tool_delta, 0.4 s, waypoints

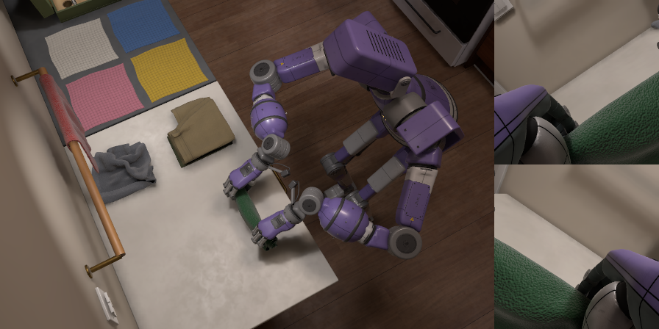R -34 1524 631, -19 97 -15, -85 -24 -46, 31, tips 16 23 124, 21 68 125, 4 69 126, -12 64 122. L 44 1523 487, -23 97 -9, 85 24 46, 26, tips 15 -26 124, 21 -66 125, 4 -67 125, -13 -62 122. Base. Camera 2415, 0 90 44, 100 0 0

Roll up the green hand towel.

R548531505490500498498t500502500i500498499m500500500r500501500 L451471501509499499499t500500500i500500500m500500500r500499500 B500500500
